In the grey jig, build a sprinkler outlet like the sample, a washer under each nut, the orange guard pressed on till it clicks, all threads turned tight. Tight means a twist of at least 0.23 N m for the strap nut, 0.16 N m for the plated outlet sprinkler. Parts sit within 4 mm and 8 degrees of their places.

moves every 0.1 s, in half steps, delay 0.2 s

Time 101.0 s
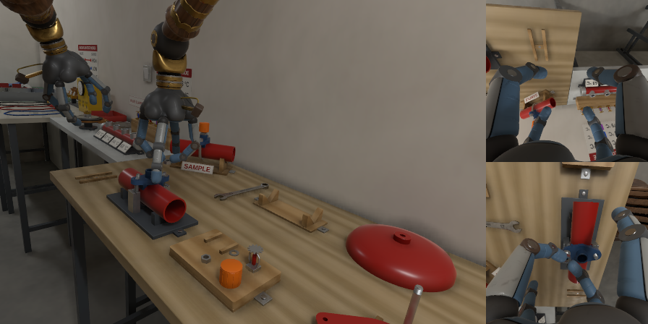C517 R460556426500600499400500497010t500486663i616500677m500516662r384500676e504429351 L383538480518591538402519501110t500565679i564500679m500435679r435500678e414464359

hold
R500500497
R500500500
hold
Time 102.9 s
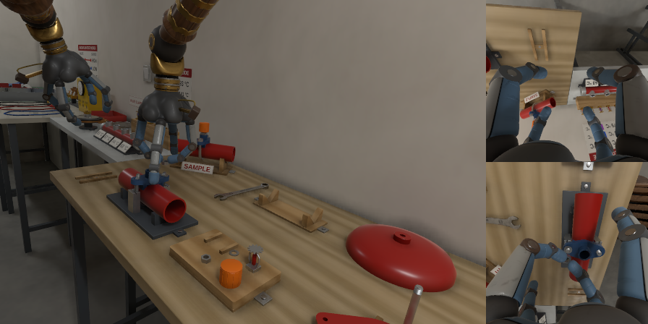C517 R459558428500600500400500497010t500486663i616500677m500516662r384500676e502431352 L383538480518591538402519501110t500565679i564500679m500435679r435500678e414464360

R499510496
R498510497
R498508497
R499506498
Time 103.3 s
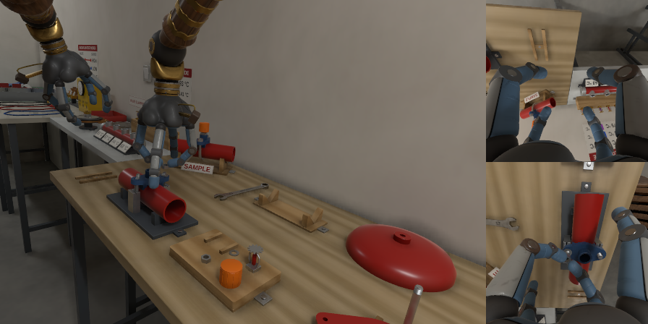C517 R459561427500600500400500497010t500486663i616500677m500516662r384500676e502432351 L383538480518591538402519501110t500565679i564500679m500435679r435500678e414464360

R499506498
R499508498
R499508498
R498506497
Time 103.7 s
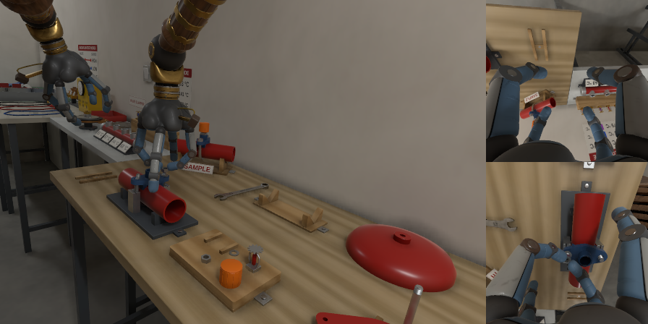C517 R459563427500600500400500497010t500486663i616500677m500516662r384500676e501434351 L383538480518591538402519501110t500565679i564500679m500435679r435500678e414464360

R498504497
R499498498m501491494
hold
Rt500507495
hold
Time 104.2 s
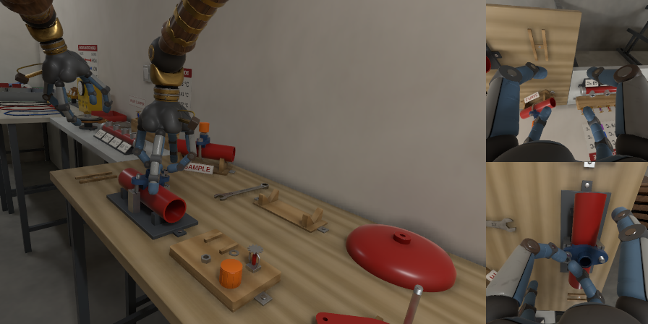C517 R459564427500600500400500498010t500486663i616500677m500516662r384500676e500434351 L383538480518591538402519501110t500565679i564500679m500435679r435500678e414464360

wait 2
R498498497499536498500t500506495m501492495
R498500497499572498500t500503497m501496498
R496500498500584500500i503500499r497500499e494528482
R496500498502586499500i504500498r496500499
R496500498502586499500t500504497i502500499m500494497r498500499e493530480
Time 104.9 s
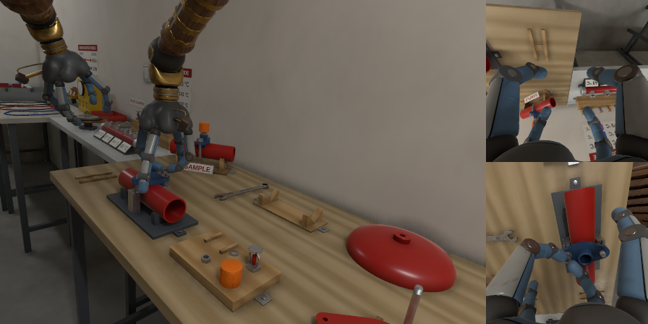C517 R459564427500600500403500525010t500486663i616500677m500516662r384500676e500437349 L383538480518591538402519501110t500565679i564500679m500435679r435500678e414464360

R496500498500586500500t500505496i499500500m500493496r501500501
R496500498500586500500t500506496m500492495r502500501e488532481
R496500498502586499500i498500501m500491494r502500501
R496500498502584499500r502500501e487532480
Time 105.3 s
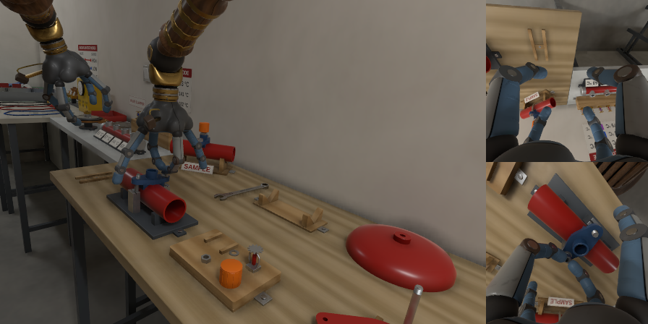C517 R459564427500600500440501580010t500486663i618500676m500516663r382500676e499444345 L383538480518591538402519501110t500565679i564500679m500435679r435500678e414464360

R497500500500578500500t500505496m500492494
R497500500500548500500t500504497
R497500500502516499500m500493495r501500500
Rt500503498
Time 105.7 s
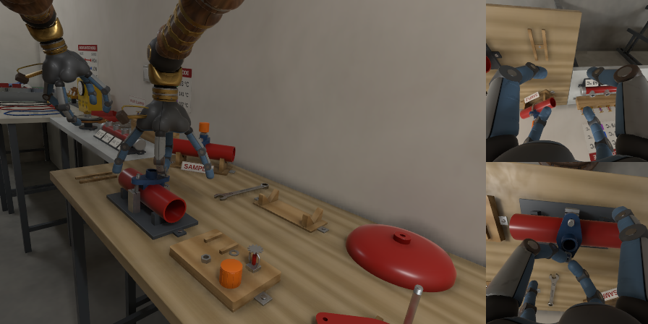C517 R459564427500600499500501600010t500487662i616500677m500516663r384500677e496451340 L383538480518591538402519501110t500565679i564500679m500435679r435500678e414464360

hold
Rm500494496
R499500498500500500500t500501500m500498499
R499500498500494500500t500499500m500501500
R502502499500458500500m500502500e506482515
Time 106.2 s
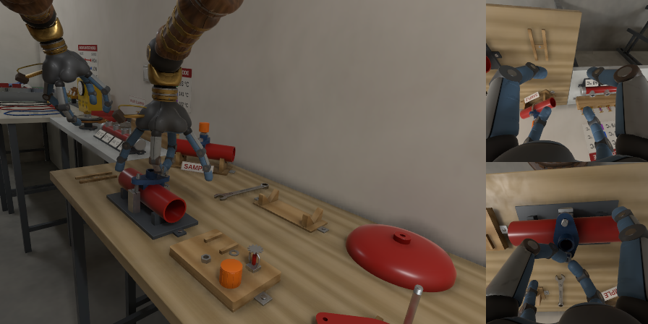C517 R459564427501600500507500600010t500487662i616500677m500516663r385500677e496452339 L384538480518591538402519501110t500565679i564500679m500435679r435500678e414464360

R504502499500420500500t500498500m500503500
R504500502498404501500t500497500m500503501e510462530
R501500502498400501500t500494500i505500497m500505501r494500498
R497498500500402500500t500494500i516500491m500504500r485500492e506464531
